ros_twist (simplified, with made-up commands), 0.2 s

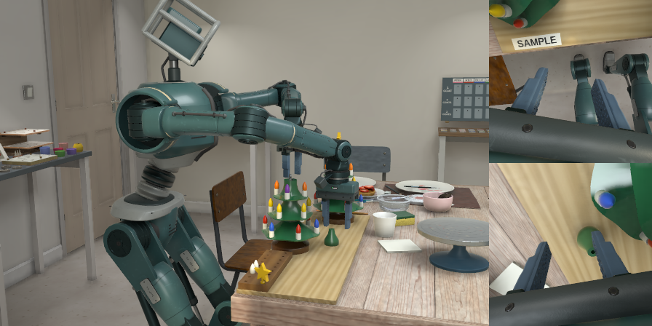R 539 -40 87, 0 0 -100, -99 17 0, 52. L 356 173 184, 0 0 -100, -33 -94 0, 55. Base. Camera 787 -1558 535, -32 93 -18, 95 32 -2

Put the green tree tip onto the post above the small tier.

right_twist: {linear: {x: -0.019, y: 0.031, z: 0.001}, angular: {x: 0.00, y: 0.00, z: -0.67}}
right_gripper: {position: 0.052}
left_twist: {linear: {x: 0.000, y: 0.000, z: 0.000}, angular: {x: 0.00, y: 0.00, z: 0.00}}
left_gripper: {position: 0.055}
cmd_vel: {linear: {x: 0.000, y: 0.000}, angular: {z: 0.00}}
